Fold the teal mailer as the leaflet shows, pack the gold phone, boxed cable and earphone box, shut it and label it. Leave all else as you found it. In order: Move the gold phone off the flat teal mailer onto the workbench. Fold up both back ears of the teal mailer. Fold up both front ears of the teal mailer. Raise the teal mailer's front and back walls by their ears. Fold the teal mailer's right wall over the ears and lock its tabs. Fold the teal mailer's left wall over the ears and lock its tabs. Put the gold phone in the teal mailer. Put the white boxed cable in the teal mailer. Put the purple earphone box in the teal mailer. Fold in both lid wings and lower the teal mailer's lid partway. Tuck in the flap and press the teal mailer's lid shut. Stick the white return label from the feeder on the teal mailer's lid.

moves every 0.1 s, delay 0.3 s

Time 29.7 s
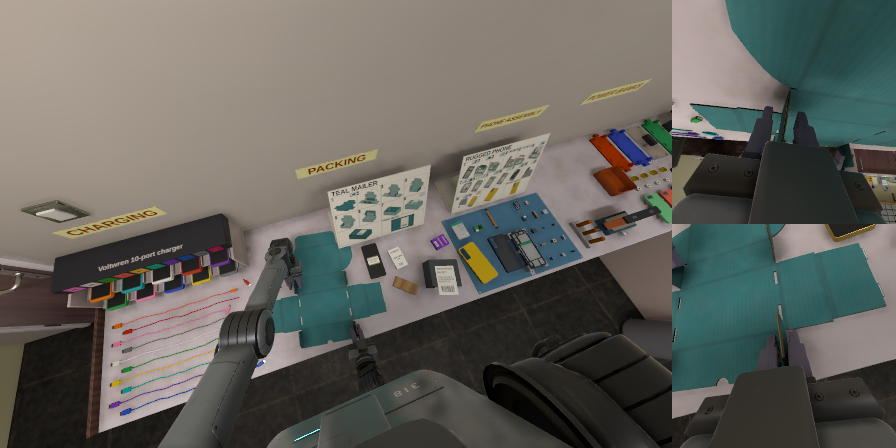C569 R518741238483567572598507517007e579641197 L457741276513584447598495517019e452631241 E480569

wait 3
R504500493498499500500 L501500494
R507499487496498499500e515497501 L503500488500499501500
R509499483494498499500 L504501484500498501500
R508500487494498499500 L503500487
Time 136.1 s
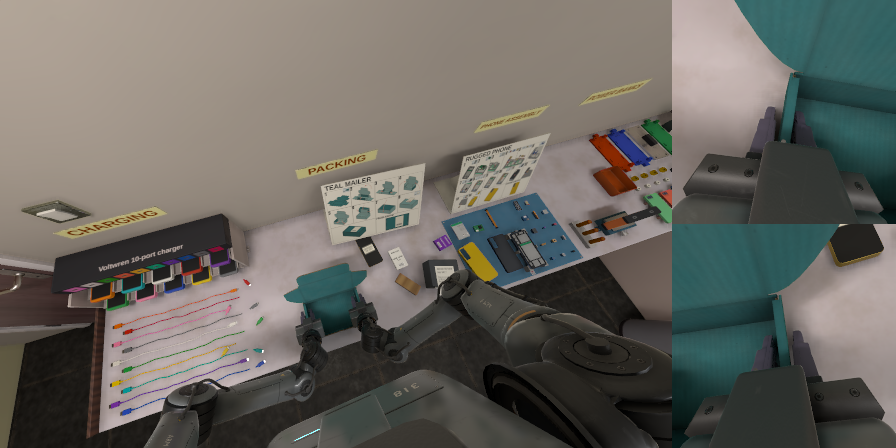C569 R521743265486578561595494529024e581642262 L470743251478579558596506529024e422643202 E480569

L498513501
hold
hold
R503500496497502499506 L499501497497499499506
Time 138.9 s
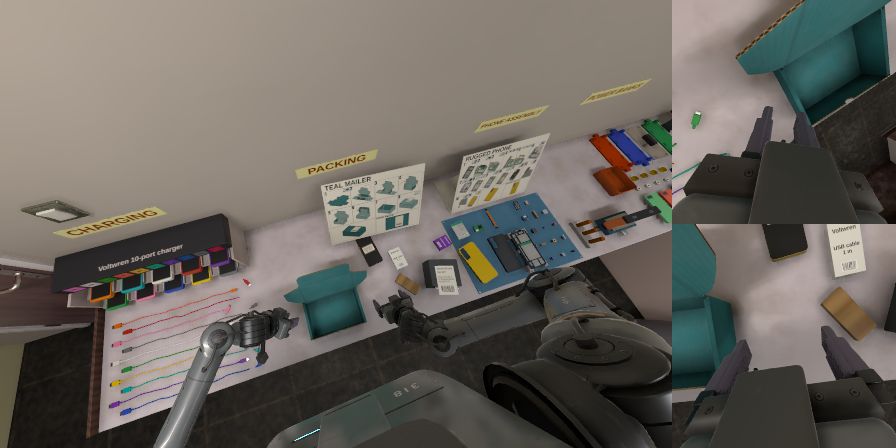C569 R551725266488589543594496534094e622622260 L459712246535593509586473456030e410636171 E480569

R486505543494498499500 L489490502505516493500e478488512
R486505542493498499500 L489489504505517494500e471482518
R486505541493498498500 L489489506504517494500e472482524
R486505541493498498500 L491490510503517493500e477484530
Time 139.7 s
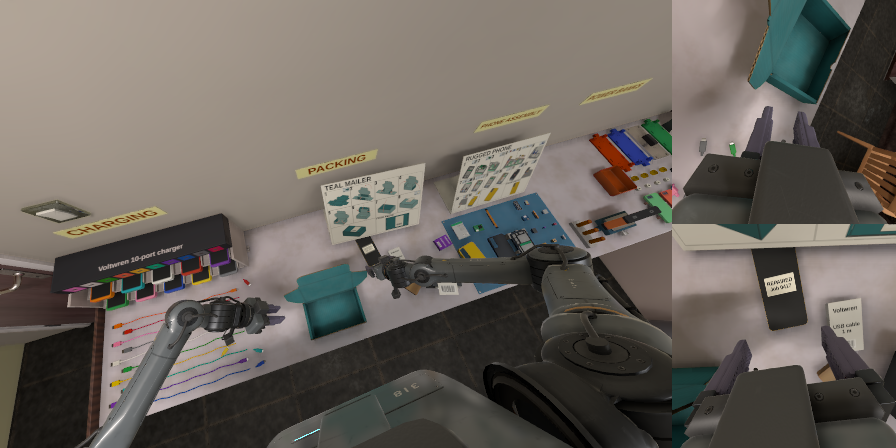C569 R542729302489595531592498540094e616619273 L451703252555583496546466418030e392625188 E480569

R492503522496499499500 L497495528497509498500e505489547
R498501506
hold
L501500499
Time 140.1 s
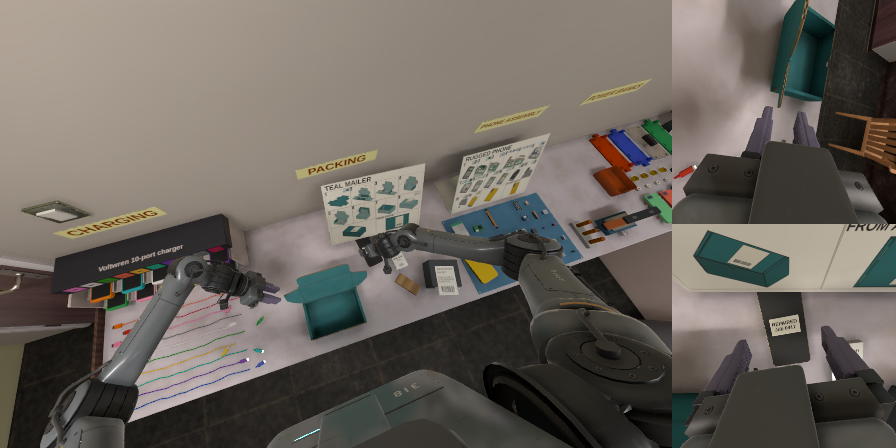C569 R537730318490597522591500541094e606622280 L449700268558579482525461411030e392620214 E480569

hold
hold
R500501500
R499501501
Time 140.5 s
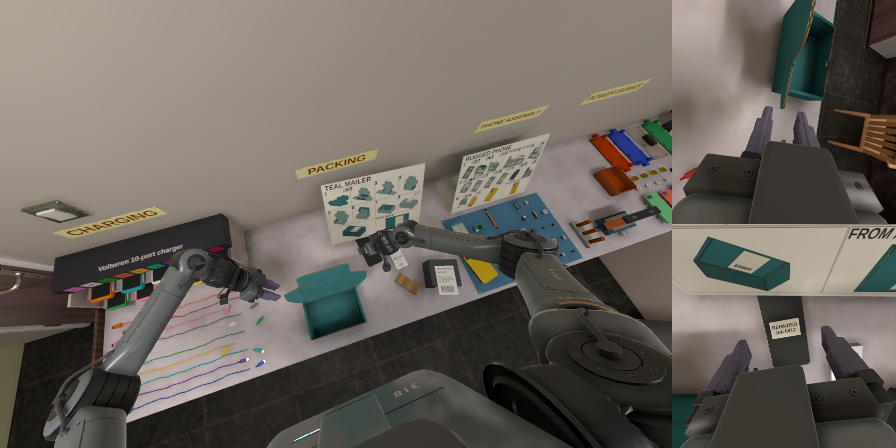C569 R537731317490597522591500542094e606622280 L449700267558579481525460412030e392620215 E480569

hold
hold
hold
R501516500
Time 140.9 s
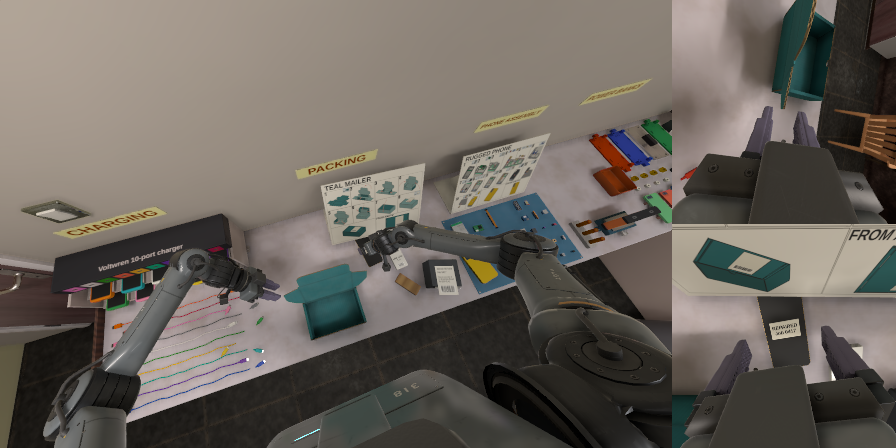C569 R537731317490597522591500542094e606622280 L449700267558579481525461412030e392620215 E480569

R501530500
R500528498
R500519500
R501515501
R500514500
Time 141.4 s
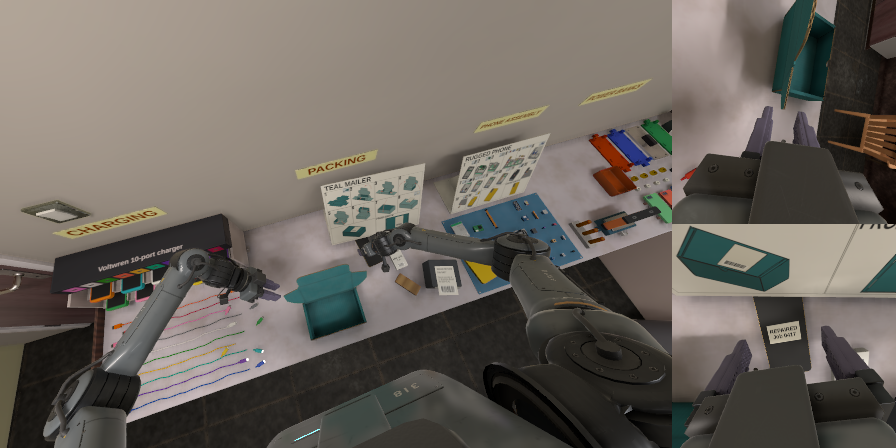C569 R537739317490597522591500542094e601626278 L449700267558579481525460412030e392620215 E480569

R500509499
hold
hold
R500499501500501500494
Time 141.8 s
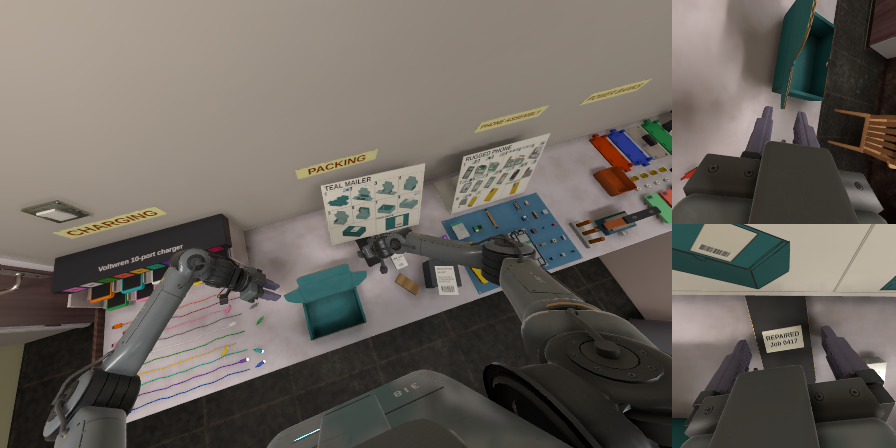C569 R537746317490597522591500542094e598628278 L449700267558579481525461412030e392620215 E480569

hold
hold
hold
hold
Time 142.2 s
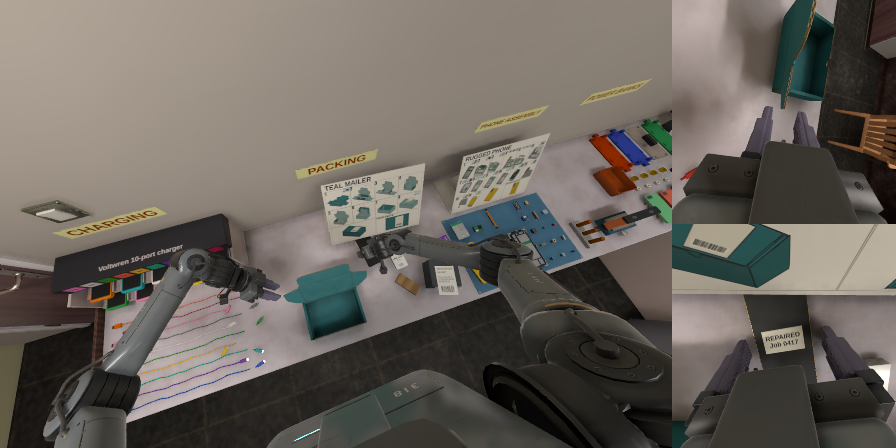C569 R537746317490597522591500541094e598628278 L449700267558579481525461412030e392620215 E480569

R500500500500500500494
hold
R500500500500500500494
hold
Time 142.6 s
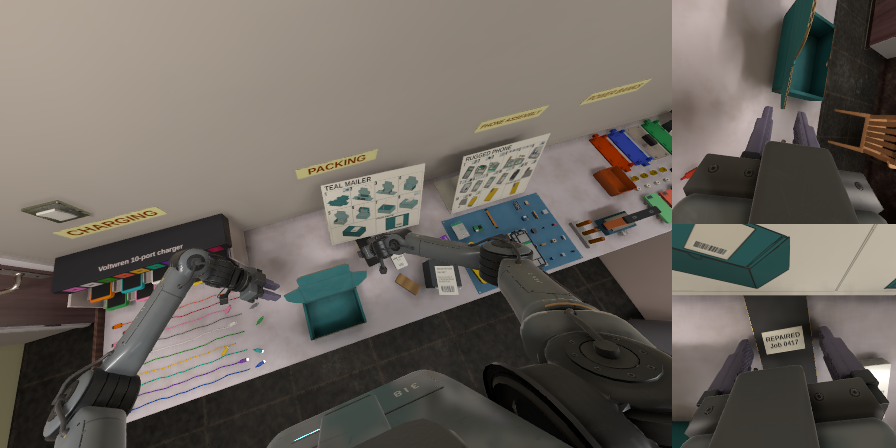C569 R537746317490597522591500541082e598628278 L449700267558579481525461412030e392620215 E480569

R500500500500500500494
hold
R500500500500500500494
hold
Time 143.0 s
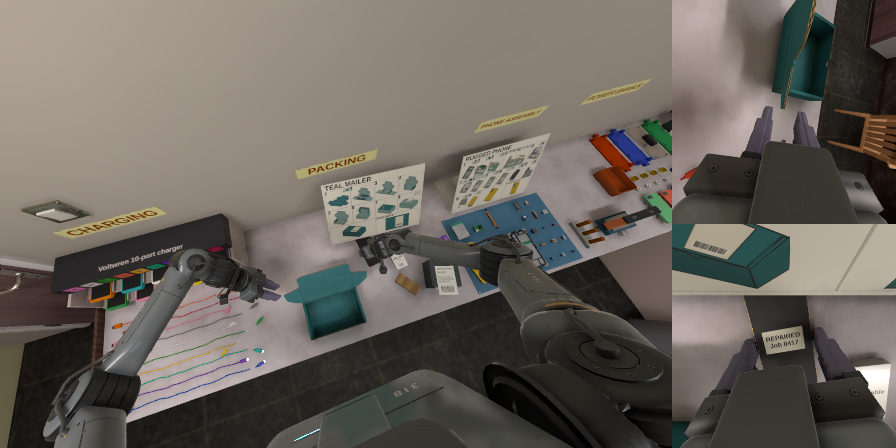C569 R537746317490597522591500541072e598628278 L449700267558579481525461412030e392620215 E480569

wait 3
R500496501493500497500
R500491501487500494500
R499489502486500493500
R499491501489500494500
R500493499493500497500
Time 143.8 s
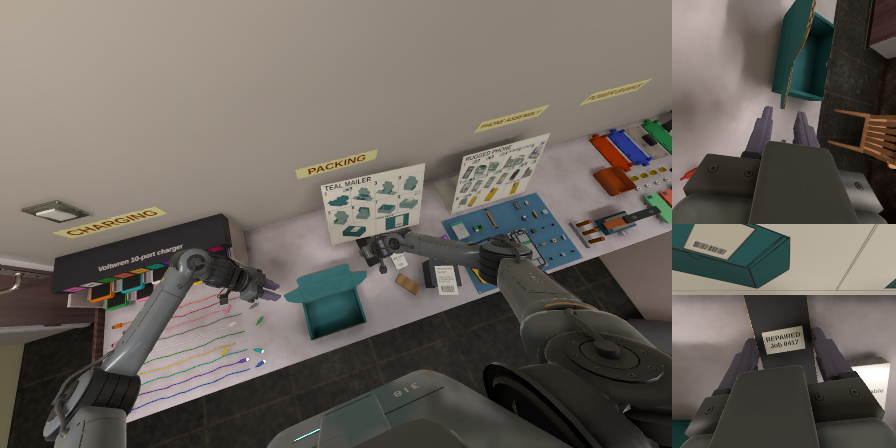C569 R537745317493599515591500541071e594628280 L449700267558579481525460412030e392620215 E480569

R501496498497500499500
R502498497499500499500
R502498496
R503498493
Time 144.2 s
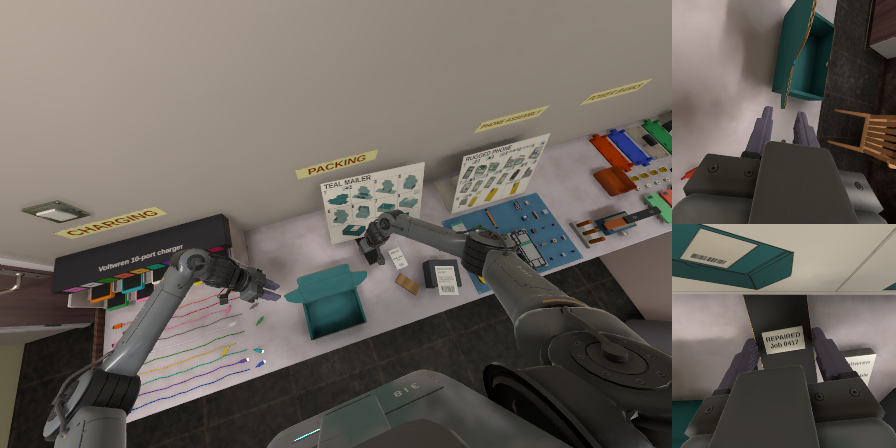C569 R537741317500600501591500541071e589628283 L449700267558579481525461412030e392620215 E480569

R505499491
R505499491e508498499
R504499491
R504498492
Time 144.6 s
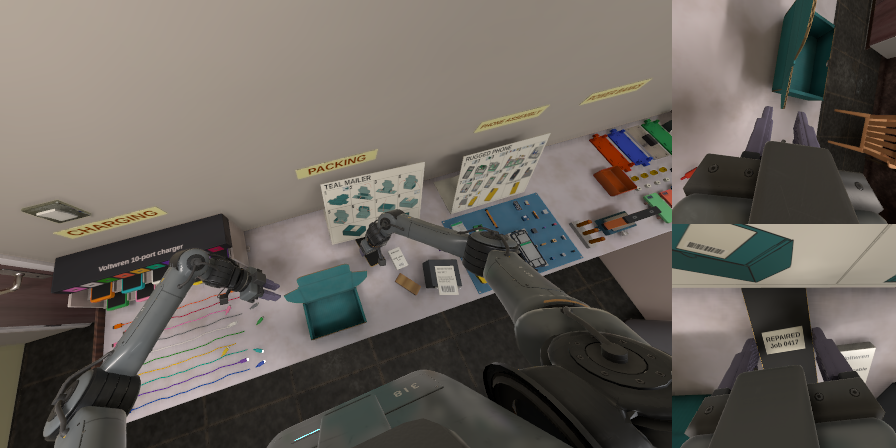C569 R538741314500600500591500541071e591628282 L449700267558579481525461412030e392620215 E480569

R505499490
hold
R501501498
hold
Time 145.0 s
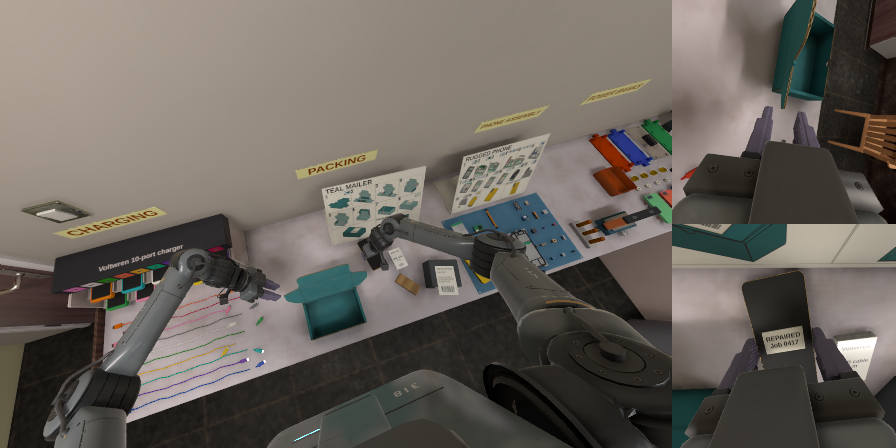C569 R540741310500600500591500541071e595627281 L449700267558579481525460412030e392620215 E480569

hold
R500478499500499500500
R501459497500497501500
R504463491501493501500
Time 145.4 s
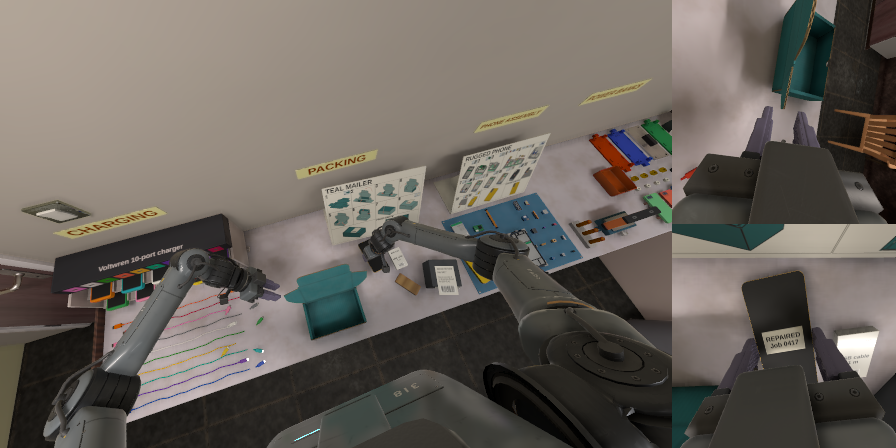C569 R540741309500600500591500541071e595627281 L449700267558579481525460412030e392620215 E480569

R505477482501488502500
R504489475501484503500
R505495474501482503500
R506498472501482503500e518491496
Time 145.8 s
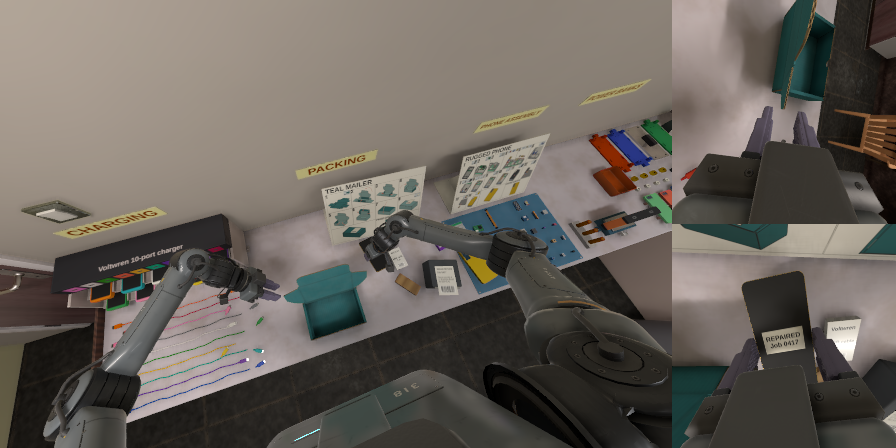C569 R541728306499600501588500548071e605622280 L449700267558579481525461412030e392620215 E480569

R506499472501482503500
R506498473501481503500
R506499472501481503500
R506499472501482504500
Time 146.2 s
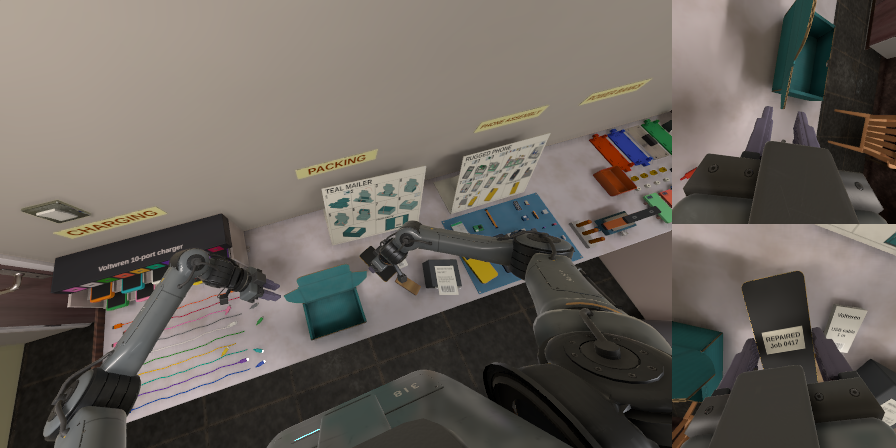C569 R544726294494600502571503570071e613618278 L449700267558579481525460412030e392620215 E480569

R506499472502482504500
R506499473502482503500
R505499472501482503500
R504498472501482503500
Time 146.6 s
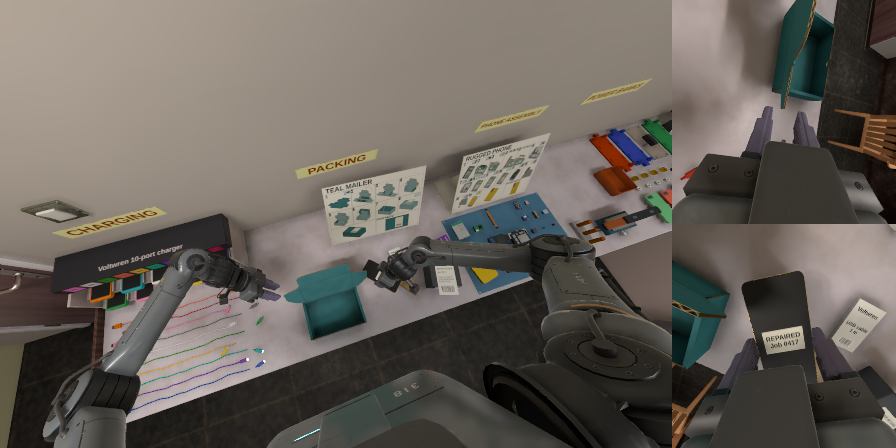C569 R546725282488599501548505588071e620614274 L449700267558579481525460412030e392620215 E480569

R502498472501482503500
R495499472501482503500
R485500473502482503500
R470500476502484503500e484514503
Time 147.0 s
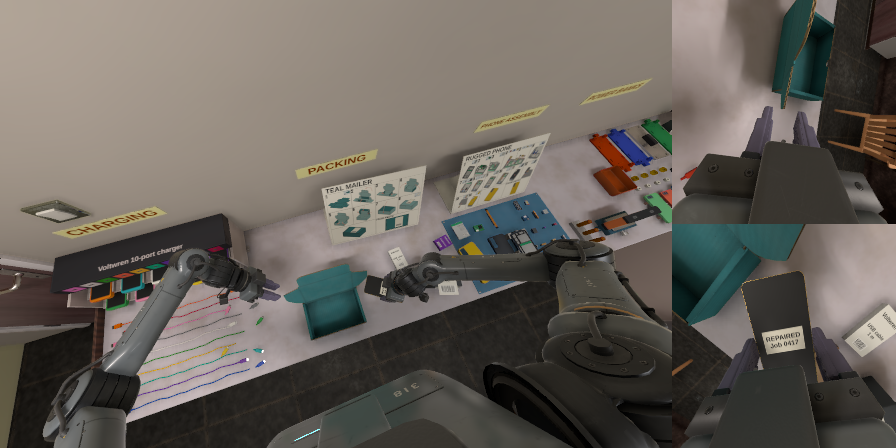C569 R548724269484599500521504598071e624612272 L449700267558579481525460412030e392620215 E480569

R457500480501487503500e472521507
R448500486500489502500
R447500487500491501500
R447500488501492501500
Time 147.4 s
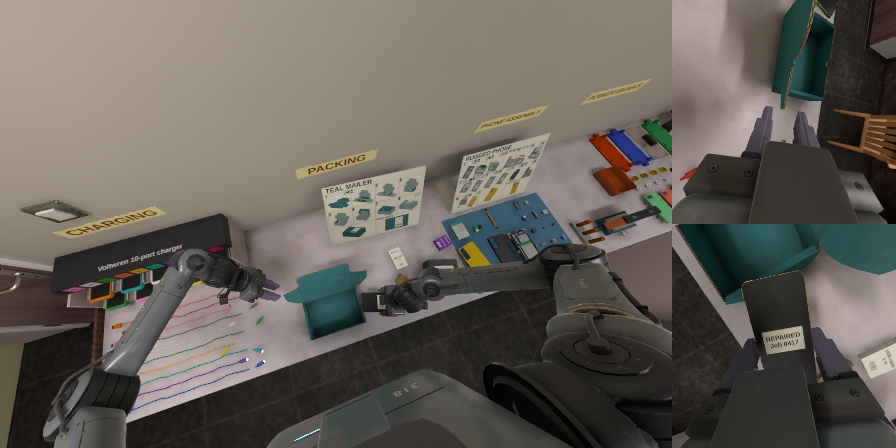C569 R538725258480598497496502600071e618618272 L449700267558579481525460412030e392620215 E480569

R447500488501492502500
R446500488500492502500
R450499489500493501500e455517501
R470499494500496501500
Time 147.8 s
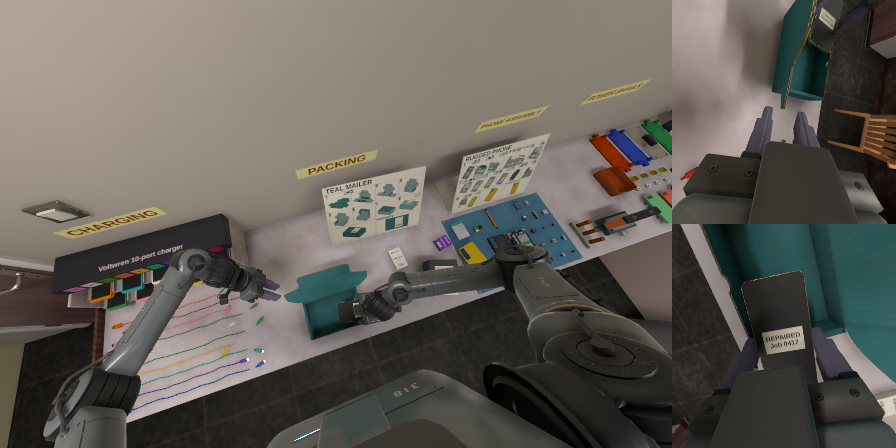C569 R515725252478597495481501598071e599630274 L449700267558579481525460412030e392620215 E480569

R491499499
R502500500
hold
R500503500
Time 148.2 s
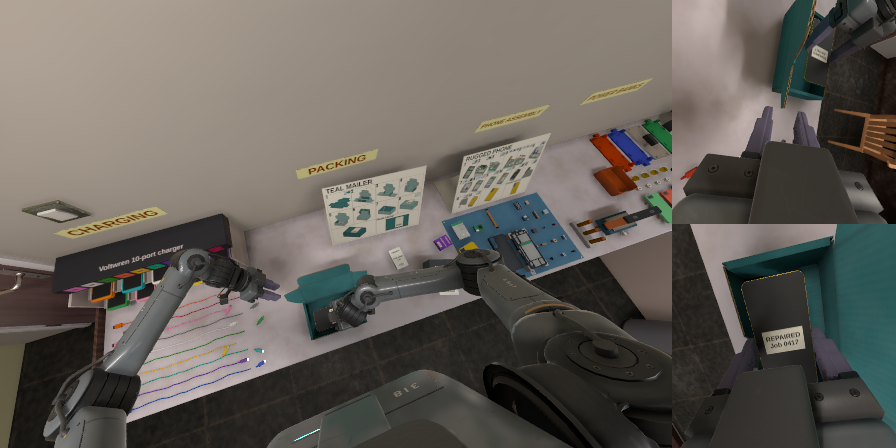C569 R498725249477597493473500596071e587635274 L449700267558579481525461412030e392620215 E480569

R500518501
R500535502
R499539502
R499534502501499500500
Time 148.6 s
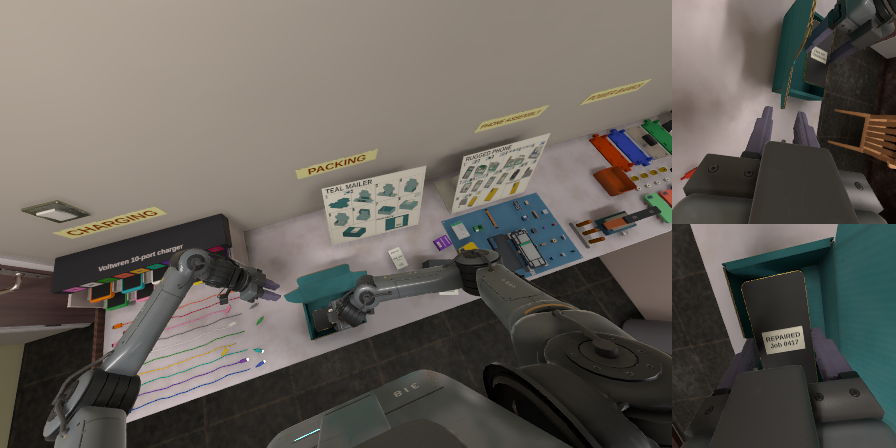C569 R498727249477597493473500596071e586635273 L449700267558579481525461412030e392620215 E480569

R500524501
R501514501500500500510
R501506500
hold
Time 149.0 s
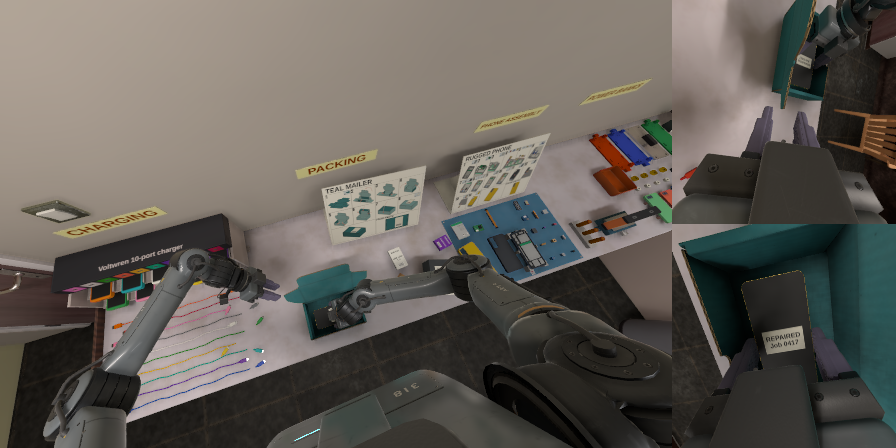C569 R498743250477597494472500596071e580638270 L449700267558579481525461412030e392620215 E480569

hold
R500500500
hold
hold
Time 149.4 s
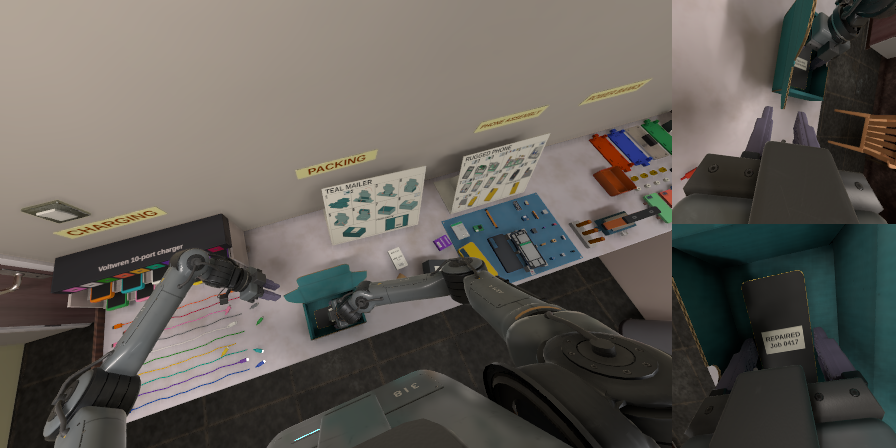C569 R498746250477597493472500596081e580639270 L449700267558579481525461412030e392620215 E480569

hold
R500478499e509494508
R500456498e517490512
R502453499e518491509
R504460498500501500497e515493506
